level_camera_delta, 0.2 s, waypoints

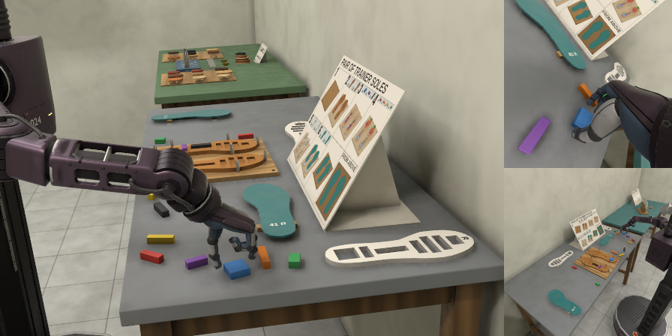R -54 478 867, 0 100 0, 92 0 39, 32, tips 13 9 105, 13 70 105, 6 36 62, -8 33 55, -18 33 50. Base. Camera 502, -2 34 94, 100 5 0

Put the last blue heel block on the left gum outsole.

R500509500500500500500t500499500i500500500m500500499r500500499l500500500 B500500500
